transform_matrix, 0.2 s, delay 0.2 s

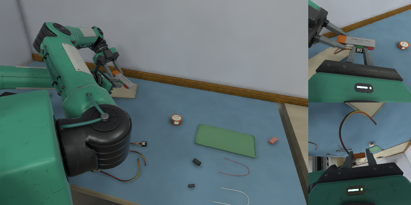R 640 -439 155, -65 -29 -71, 31 -94 10, 39. L 564 -419 155, 43 -78 -45, -90 -35 -26, 25. Camera -286 -185 657, 74 -37 -57, -42 -91 4
right matrix: 0.697 0.313 -0.645 0.640 0.154 -0.944 -0.292 -0.439 -0.700 0.104 -0.706 0.155; gripper: 0.039
left matrix: -0.047 -0.902 0.429 0.564 -0.518 -0.346 -0.783 -0.419 0.854 -0.259 -0.451 0.155; gripper: 0.025

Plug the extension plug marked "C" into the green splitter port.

right matrix: 0.788 0.320 -0.525 0.640 0.198 -0.941 -0.276 -0.439 -0.582 0.114 -0.805 0.161
left matrix: -0.048 -0.902 0.430 0.564 -0.517 -0.345 -0.783 -0.419 0.855 -0.260 -0.449 0.155; gripper: 0.000
